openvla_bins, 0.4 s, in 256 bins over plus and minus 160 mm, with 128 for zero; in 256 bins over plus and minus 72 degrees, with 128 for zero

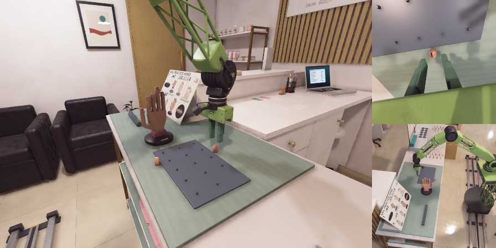R 113 61 640, 3 93 37, -56 -29 77, 33. Base. Camera 362, -3 -93 -37

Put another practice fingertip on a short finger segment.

128 133 130 128 128 128 81 128 128 128
